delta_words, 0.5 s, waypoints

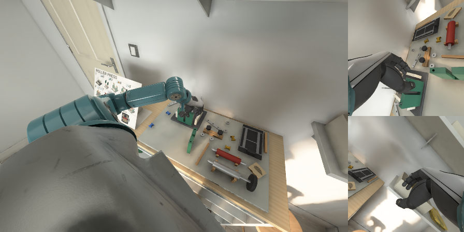R 509 320 -45, 21 88 42, 39 -47 79, 40, tips 15 19 124, 24 74 126, 6 74 125. L 98 441 424, -4 99 17, -93 2 -36, 34, tips 15 -22 124, 24 -71 125, 7 -71 126. Base. Head 51 47. Camera 1502, 0 73 68, 100 0 0

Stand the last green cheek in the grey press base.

R right 0 close 1t500499500i500500500m500499500 L right 5 down 19 near 57 tipnear 8 cw 35 open 1t500501500i500500500m500500500 B500500500 E499500
